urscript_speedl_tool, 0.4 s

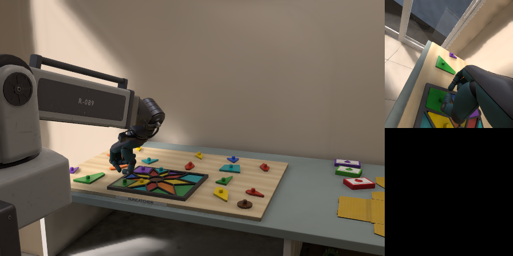R -212 444 1206, 0 100 0, -74 0 67, 0, tips 18 35 104, 19 57 104, 7 33 77, -8 29 70, -18 31 62. Base. Camera 489, 0 24 97, 100 0 0

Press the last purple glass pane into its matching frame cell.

speedl(in_tool([0.037, 0.201, -0.032, 0.01, 0.00, 0.16]), a=5)
rq_move(229)
set_thumb([0.000, -0.011, -0.001])
set_index([-0.001, 0.014, 0.001])
set_middle([0.000, 0.004, 0.013])
set_ring([-0.001, 0.004, 0.011])
set_little([-0.001, 0.002, 0.014])
set_base([0.000, 0.000, 0.000])
